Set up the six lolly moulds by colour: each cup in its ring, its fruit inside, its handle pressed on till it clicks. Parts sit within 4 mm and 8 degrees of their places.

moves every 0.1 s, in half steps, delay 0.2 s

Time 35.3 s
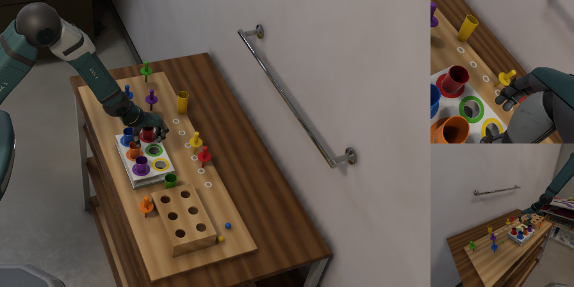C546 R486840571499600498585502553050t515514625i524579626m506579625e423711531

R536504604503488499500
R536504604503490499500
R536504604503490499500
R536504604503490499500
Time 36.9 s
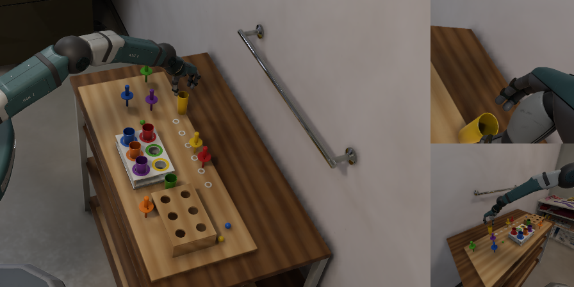C546 R510845638500600500572500569049t515515625i524579626m506579625e434754559

R500540496
R502542496t500505500i500494500m500495500
R501528498t500504500i500494500m500495500
R500514500t500504500i500494500m500495500
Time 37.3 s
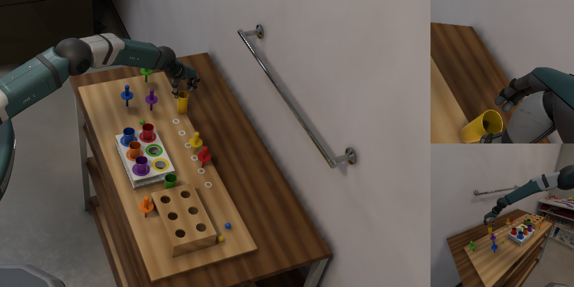C546 R510849637500600500572500569043t515518625i524576626m506576625e435757560

Rt500504500i500493500m500495500
Rt500505500i500493500m500495500
Rt500500499i500499499m500495500
Rt500502499i500497499m500499500
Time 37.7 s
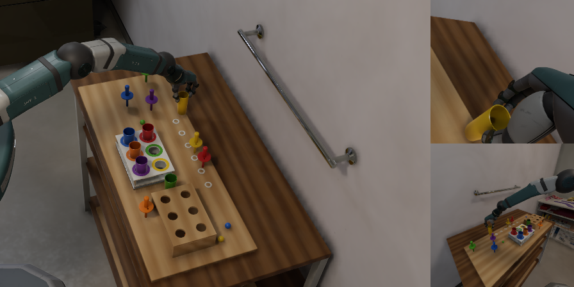C546 R510853637500600500572500569033t515521625i524570626m506570625e435760560

R499496497t500507498i499495498m500499499
R498474490t501512498i499494499m500498499
R496450476500502500500t501510499m500498499
R489442447500506500500
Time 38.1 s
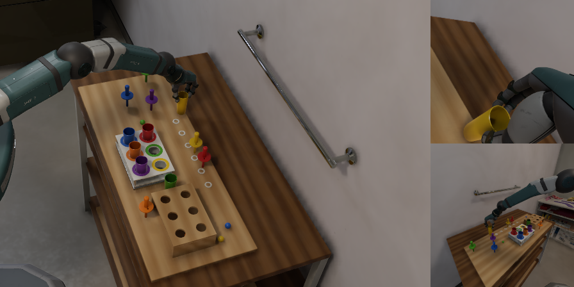C546 R510853637500600500572500569032t515521624i524568625m506568625e435759560

R483446417500508500500m500497499
R480460400500510500500
R480472394500510500500t501510498i499493499m500496499
R479484391499512502500t501511498
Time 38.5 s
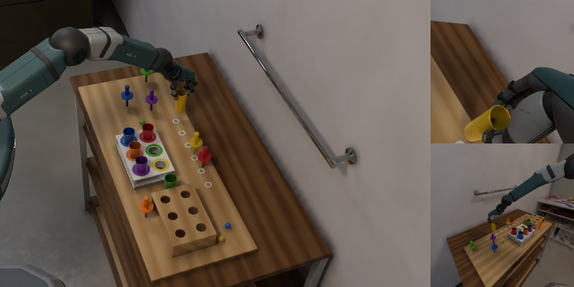C546 R508842627500600500574499567031t515522624i524568626m506568625e433742555

R480488390499512502500i499493498
R480490390499512502500
R480492390499514502500
R480492390499514502500
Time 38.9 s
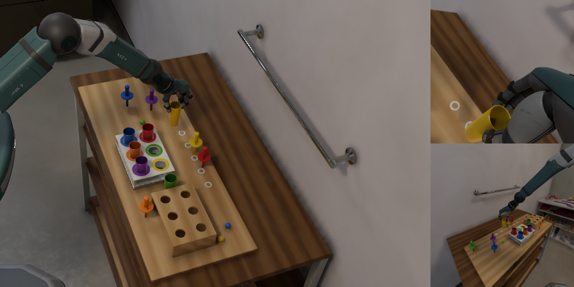C546 R503838605501600501580499560030t515522624i524568626m506568625e430726544

R480492390497514501500
R481496392497514501500
R483500398500516500500
R487506417500514500500
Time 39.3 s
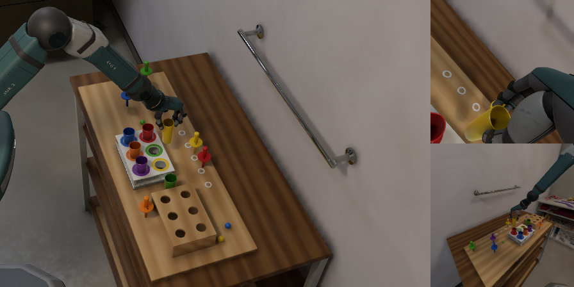C546 R499836582500600500585499552030t515522624i524567626m506568625e427716534

R491510439499510502500
R496508465
hold
R502500496
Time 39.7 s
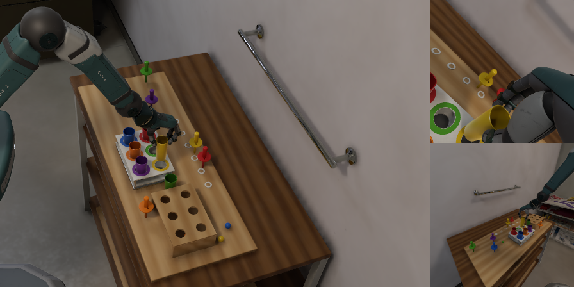C546 R495837565500600501590499543030t515522624i524567626m506568625e426712527

R501500498500500500500
hold
hold
R503522499
R503544499
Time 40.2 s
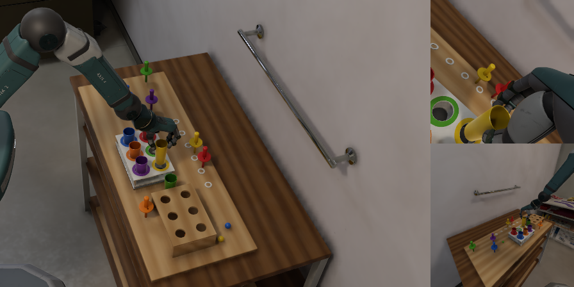C546 R495837563500600500590500543030t515522624i524567626m506568625e426711526

R503556499
R501554498
R498542499
R500530500
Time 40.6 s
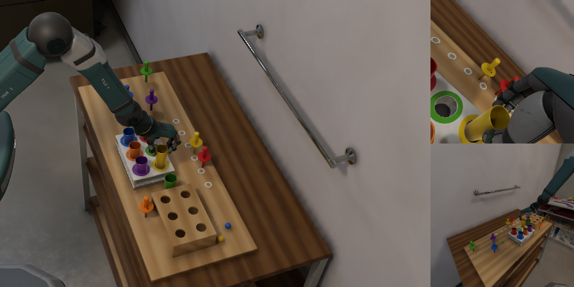C546 R496845563500600500590500543030t515522624i524567626m506568625e430716528

R500516500
hold
hold
hold
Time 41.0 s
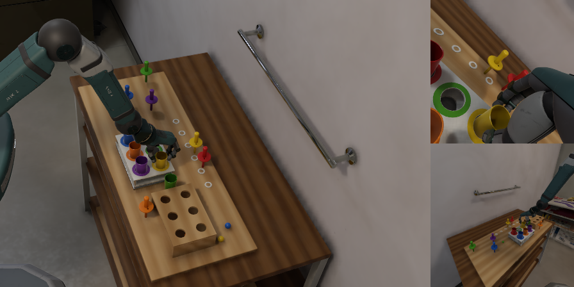C546 R496851563500600500590500543030t515522624i524567625m506568625e434720530

R500502500t500506499i500497499m500498499
R500500500t500501500i500500501m500499500
Rt500498500i500502500m500502500
R501500498t500496500i500504500m500504500
Rt500491500i500511499m500511500
R501496498
R503480493500500500500t500496500
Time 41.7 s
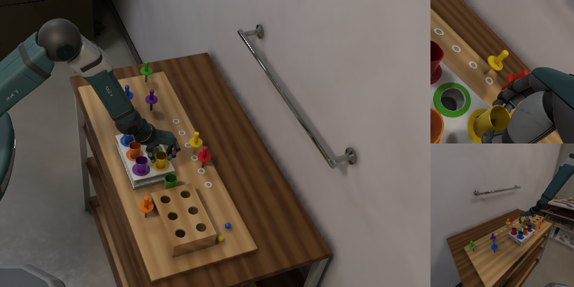C546 R496851563500600500590500543034t515520625i524570626m507570625e434720530

R507466481498502499500i500502500m500502500
R516464461496502498500t500501500
R524470443493504497500t500501500
R529482432493504497500
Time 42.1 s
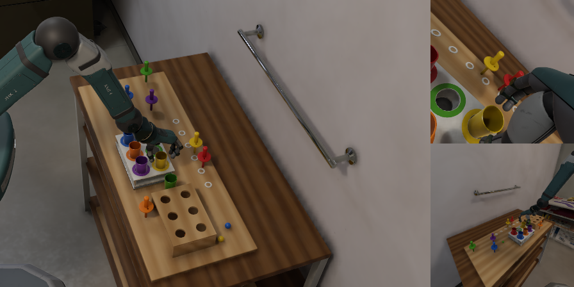C546 R496848561500600499591500542050t515514625i524579625m507579625e432718528

R526494433493504497500
R523504445493502497500
R518510460495502497500
R510508478
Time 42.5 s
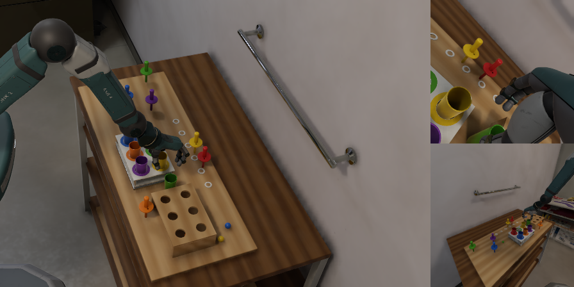C546 R502844548503600495592500540049t515514625i524579625m507579625e432715521

R502504490
hold
hold
hold
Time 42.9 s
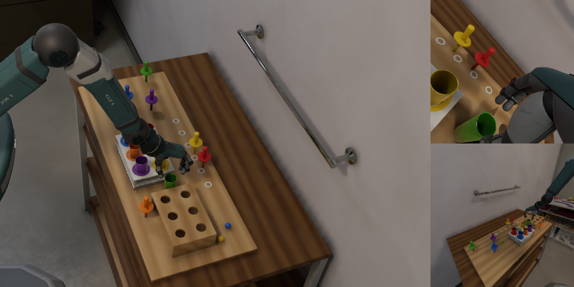C546 R504845543504600492592500539049t515514625i524579625m507579625e434716519

R500522500t500505500i500495500m500495500
R500542500
R500540500t500505500i500495500m500495500
R500526500t500505500i500495500m500495500
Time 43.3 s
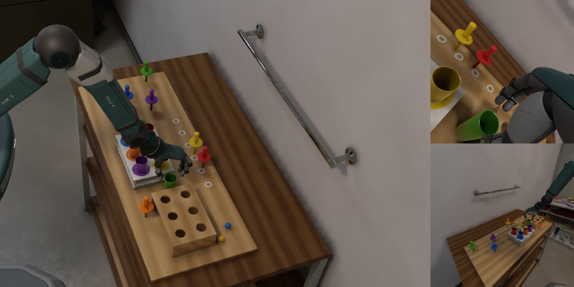C546 R504848543503600492592500539045t515516625i524577625m507577625e435717520

R498512499500500500500t500504500i500495500m500495500
Rt500504500i500495500m500495500
Rt500505500i500495500m500495500
Rt500500499i500495500m500499500
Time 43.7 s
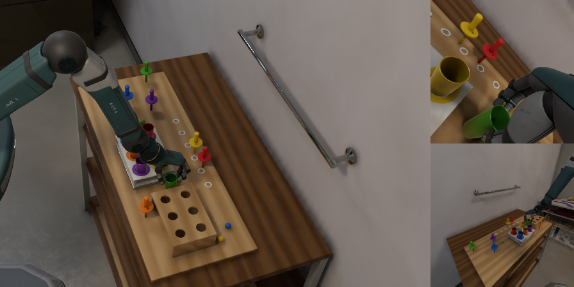C546 R504853543503600492592500539034t515521625i524571625m507571625e438722521

Rt500504499i499499499m500499499
R500496500t500509498i499498499m500497499
R500476500t501513498i499497499m500496499
R498450504
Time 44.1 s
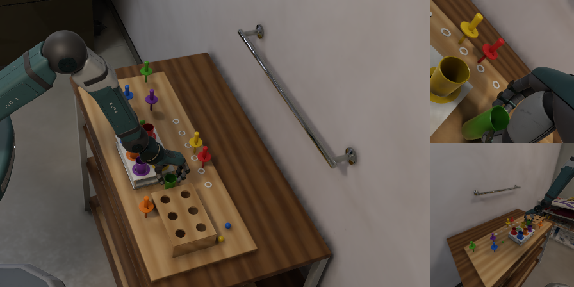C546 R504853543503600492592500539033t515521624i524569625m507569625e438722521

R495424511500498500500i499495499m500494498
R491410520500496500500i499494499
R484410535500492500500
R478420552500488500500
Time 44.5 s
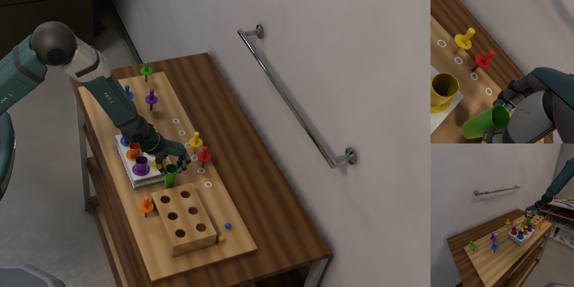C546 R503841544504600492592500540031t515524624i524570625m507570625e433715520

R472442571499484502500
R466464583499482502500
R464486589500480500500
R461506590500480500500
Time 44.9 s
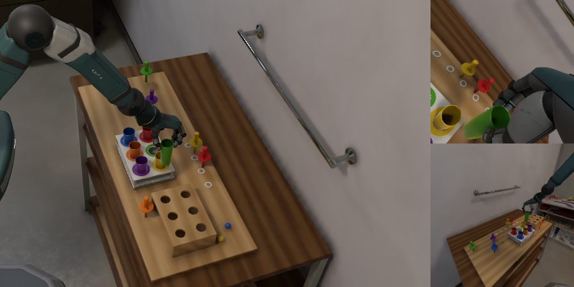C546 R498826556504600493587500549031t515523624i524569625m507569625e421706520

R464530583500482500500
R470548570500484500500
R481554546
R489548524502496501500
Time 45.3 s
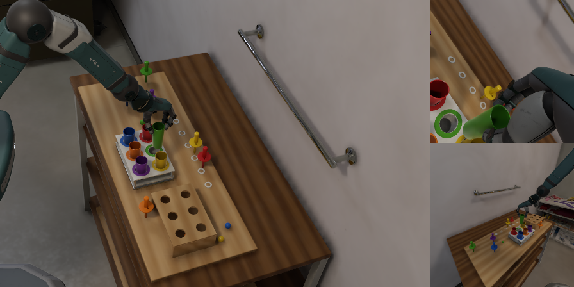C546 R491829573505600493580500560031t515523624i524569625m507569625e419707527

R494530508
hold
hold
hold
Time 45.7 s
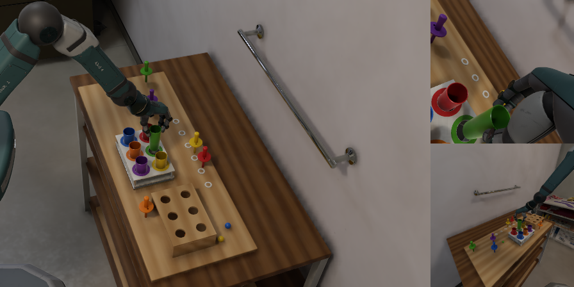C546 R489837578505600493578500563031t515523624i524569625m507569625e423712533

hold
R502522501
R502544501
R502556501
R500554500
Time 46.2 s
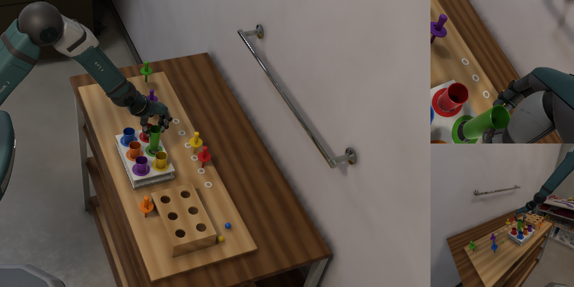C546 R489839578505600493578500563031t515523624i524569625m507569625e424713534

R498544499
R500530500
R501514498
hold
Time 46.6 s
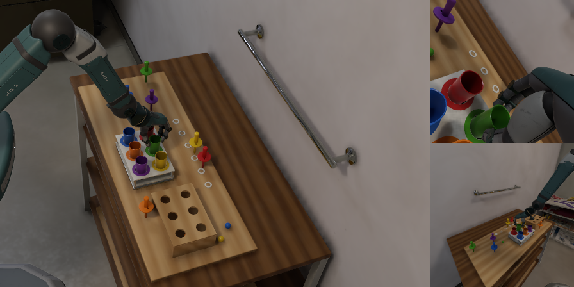C546 R489850578505600493578500563031t515523624i524569625m507569625e430720537

hold
R500504500
Rt500508498i500496499m499496499
R500502500t500503500i500499500m500499500
R500500500t500499500i500501500m500501500
Rt500497500i500504500m501503500
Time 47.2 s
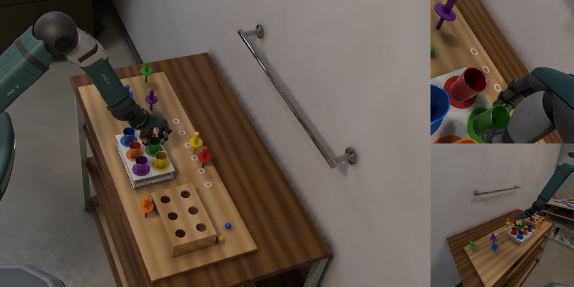C546 R489851578505600494578500563031t515523624i524569625m506569625e430721537

Rt500496500i500506500m500505500
Rt500495500i500506500m500506500
R501494498t500497500
R509474491500502500500t500499500m500502500
R521454479500506500500
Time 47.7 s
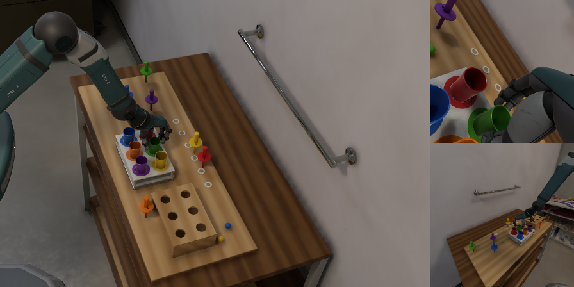C546 R489851578505600493578500563040t515519625i524574625m507574625e430721537

R543454454502514501500
R564468433502522501500
R576488421504526502500
R578504417504526502500
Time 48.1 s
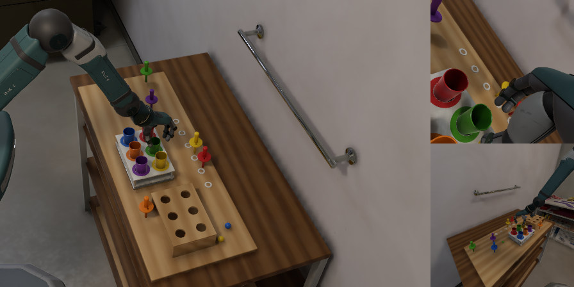C546 R494844573505600494581500559043t515517625i524576625m507576625e429717533

R578512417502524501500
R579516415502524501500
R579518415502524501500
R579518415503524499500
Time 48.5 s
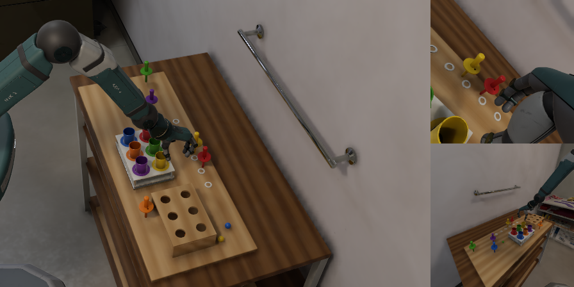C546 R510844557502600495591500543043t515518625i524576625m507576625e435720525

R578518417503522499500
R578518417503522499500
R576520416503520499500
R576522416502520501500
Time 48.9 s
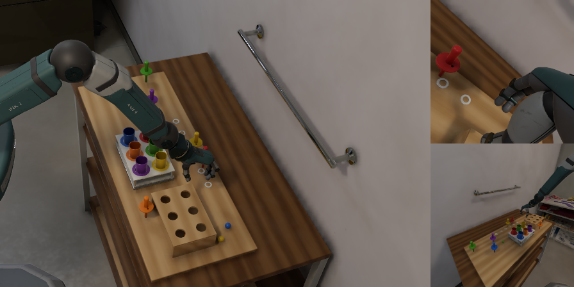C546 R526847540501600497596500526043t515518625i524576625m507576625e443727518

R572530421502518501500
R566536429503516499500
R547542447501512498500
R528540467501508498500
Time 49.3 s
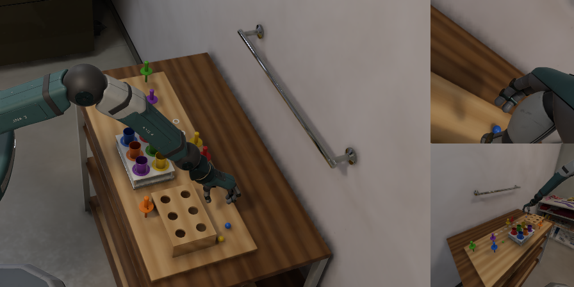C546 R542852524499600499599501512043t515518625i524576625m507576625e451738510

R514526484
hold
hold
R498500499
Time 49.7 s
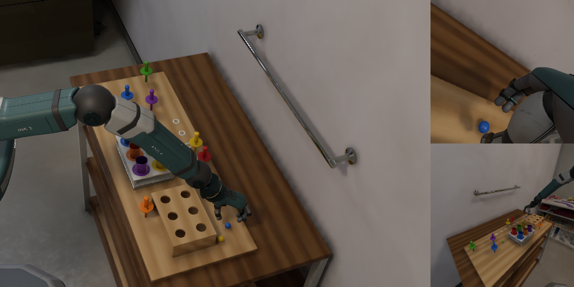C546 R549860516499600500600501506043t515518625i524576625m507576625e455748507

hold
hold
hold
R498524499t500506500i500495500m500495500
R498546499
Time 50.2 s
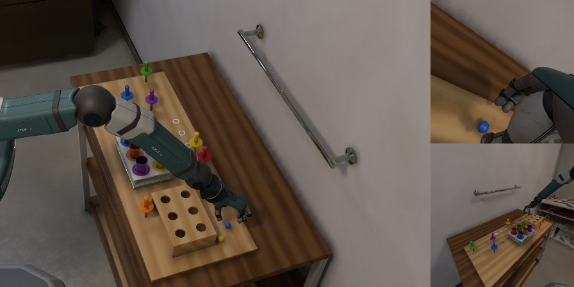C546 R549860516500600500600500506043t515518625i524576625m507576625e455748506

R498548499t500506500i500495500m500495500
R500532500t500505500i500495500m500495500
Rt500505500i500495500m500495500
R499504502t500505500i500495500m500495500
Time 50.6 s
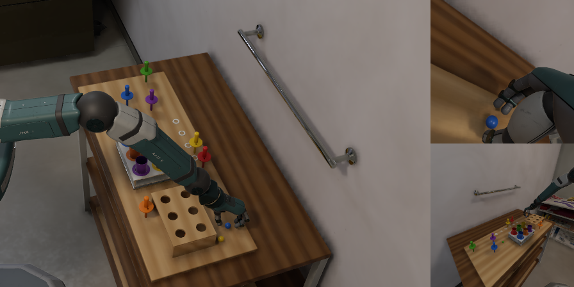C546 R549867516500600500600500506033t515523625i524571625m507571625e457753506

R500500500t500505500i500495500m500495500
Rt500505500i500495500m500495500
Rt500505500i500495500m500495500
Rt500505500i500495500m500495500
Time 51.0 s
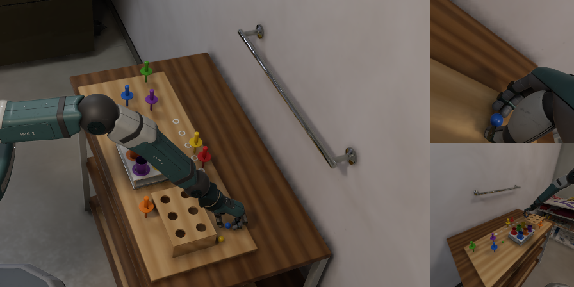C546 R549869516500600500600500506022t515528625i524566625m507566625e457755507

Rt500505500i500495500m500495500
Rt500501500i500494500m499500500
Rt500503498i500499499m500499499
Rt500504498
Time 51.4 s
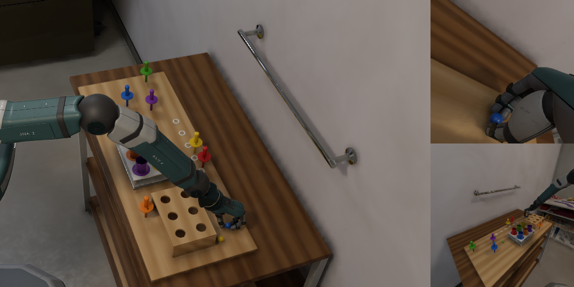C546 R549869516500600500600500506014t515532625i524560626m507561626e457755507

hold
R499496502
R493474506
R483450514500498500500
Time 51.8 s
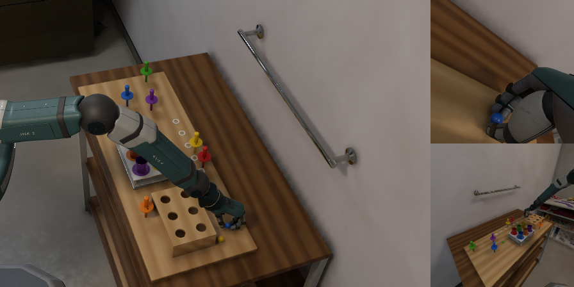C546 R549869516500600500600500506013t515532624i524560625m507561625e457755507

R463438532500494500500
R445438547500490500500
R433448559500488500500
R426458565500488500500
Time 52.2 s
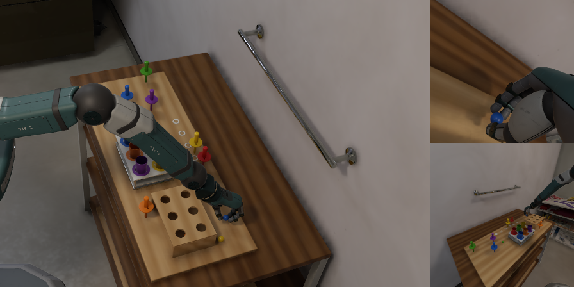C546 R545861519500600500600500508013t515532624i524561625m507561625e454746508

R424468571499486502500
R423472572499484502500
R421476571499484502500
R421476571501484503500
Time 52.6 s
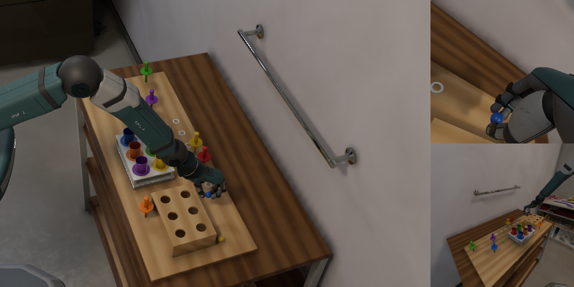C546 R530851532501600500599499517013t515532624i524561625m507561625e446731514

R420476573501484503500
R420476573502484501500
R420476573500482500500
R421478571499480502500
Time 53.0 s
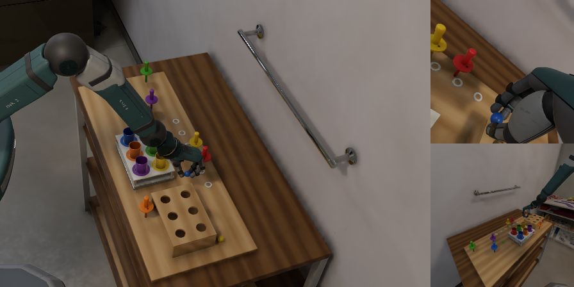C546 R514846546500600500596500528013t515532624i524561625m507561625e438721520

R421478571499480502500
R420476573502480501500
R420478573502480501500
R420480573499478502500
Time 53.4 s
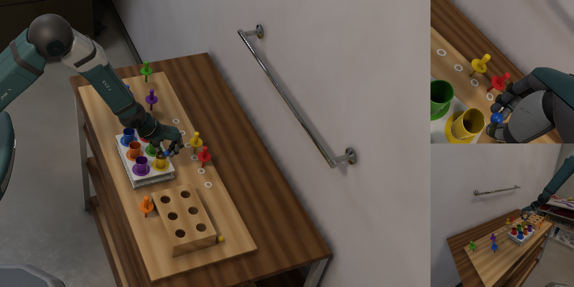C546 R497841561500600500591500542013t515532624i524561625m507561625e429714526

R419488575499478502500
R420498573502478501500
R429520564502480501500
R443536551500484500500
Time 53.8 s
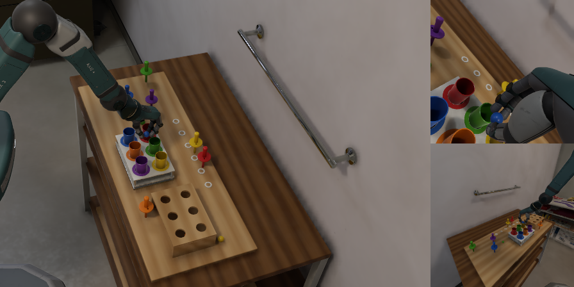C546 R480837576500600500583500555013t515532624i524561625m507561625e420709531

R465542532500490500500
R484538517
R493522506
R497508503
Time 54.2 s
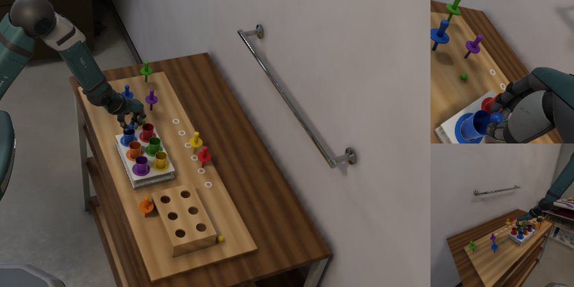C546 R469843586501600500576500565013t515532624i524561625m507561625e418712539

R499500502500500500500
hold
Rt501502500
R499498497t500501500m500499500
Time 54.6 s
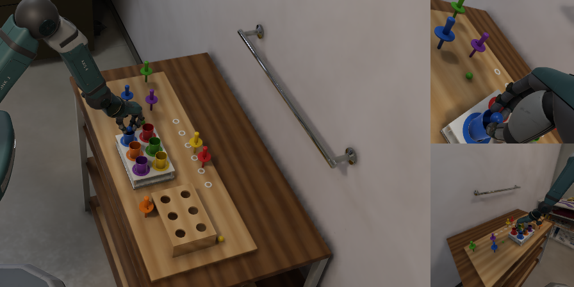C546 R468846587500600500576500565013t515532624i524561625m507561625e420714540

R497496497t500499500i500501500m500501500
R497494497t500497500i500504500m500504500
R498494499t500495500i500506500m500506500
R500494500t500493500i500508500m500508500
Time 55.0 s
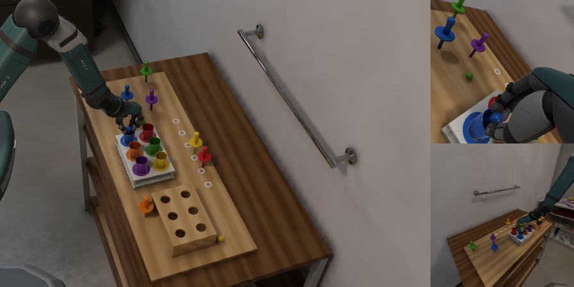C546 R468846586500600500576500565015t515531624i524561625m507562625e419713540

R501490503m500505500
R505484518500498500500t500497500i500503500
R511482538500496500500
R517498563500492500500
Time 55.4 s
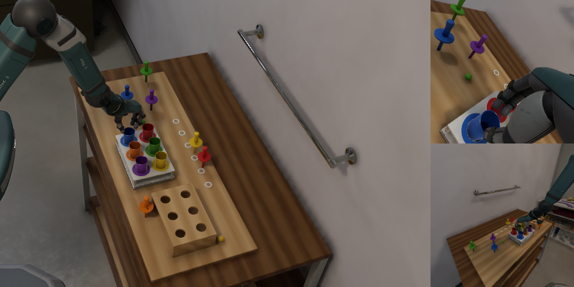C546 R468844587500600500576500565029t515525624i524569625m507569625e419712539

R521518583500490500500
R523534590500490500500
R523542588500490500500
R519548579500492500500
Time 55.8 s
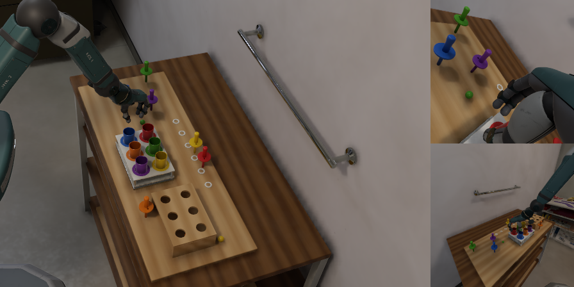C546 R472845601500600500572500570030t515524624i524569625m507569625e419716544

R517554569502494501500
R511554547503496499500
R505546527
R501526512
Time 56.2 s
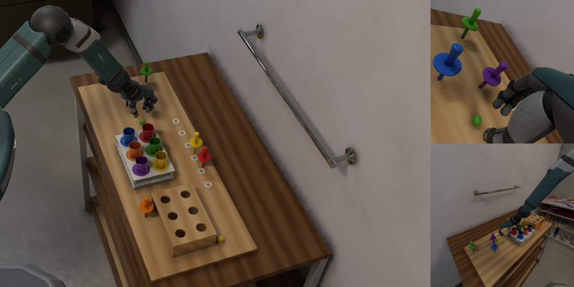C546 R476855617499600499568501573030t515524624i524569625m507569625e424729554

hold
R500500500
hold
hold
R500524500t500506500i499496500m500495500
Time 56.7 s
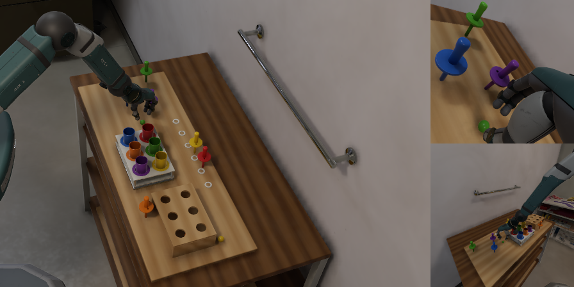C546 R476860619500600500568500574030t515524624i524569625m507569625e425735558

R500546500
R500548500t500506500i500496500m500495500
R501532498t500505500i500496500m500495500
R499514497t500504500i500496500m500495500
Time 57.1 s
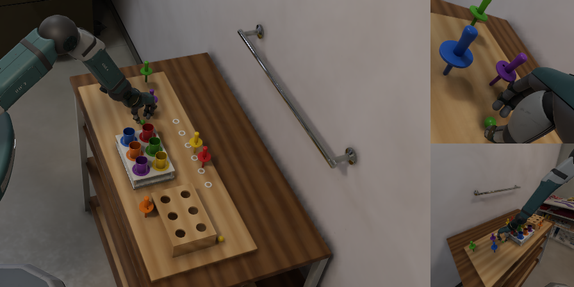C546 R476866619500600500568500574021t515529625i524566625m507565625e427739559

Rt500504500i500495500m500495500
R500500500t500500499i500495500m500499500
Ri500495500
Rt500503499i500500499m499498499
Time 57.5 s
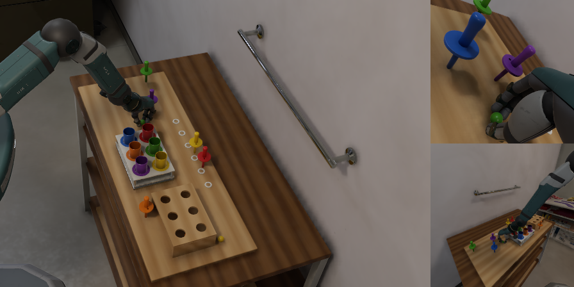C546 R476869619500600500568500574014t515532625i524562625m507561626e428742560

R500496500
R501474498i500501500
R501448494
R503424484500502500500
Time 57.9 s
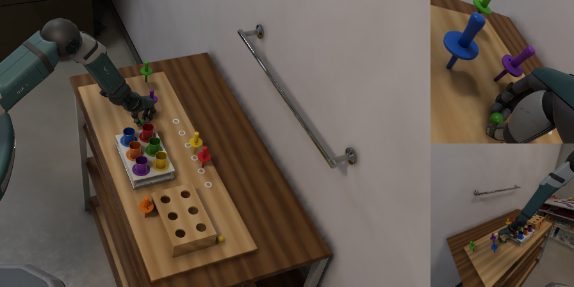C546 R476869619500600500568500574014t515532624i524561625m506561625e428742560

R509412471500504500500
R515414452499508502500
R518426436499512502500
R523446420500514500500
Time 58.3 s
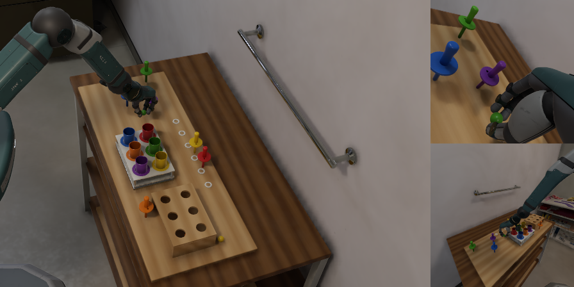C546 R478852615501600500569499572014t515532624i524561626m506561625e425730555

R528462410500516500500
R531478404499518502500
R531490404499518502500
R528502411498516499500
